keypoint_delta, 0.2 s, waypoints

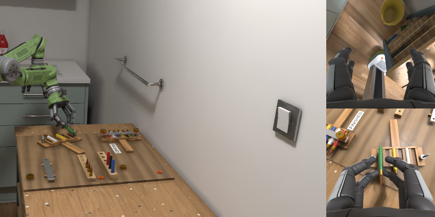R -380 629 1811, 46 76 -46, -71 0 -71, 20, tips 18 -18 146, 18 18 147, -18 11 146, -18 -10 146. L -595 576 2107, 0 100 0, 90 0 -44, 126, tips 18 74 147, 18 -74 147, -18 -74 147, -18 74 147. Base. Camera 701, 3 27 96, 100 -9 0

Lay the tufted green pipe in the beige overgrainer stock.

R500500500504500504497500498t500499500i500500500m500481491r500520490 L499500500 B500500500
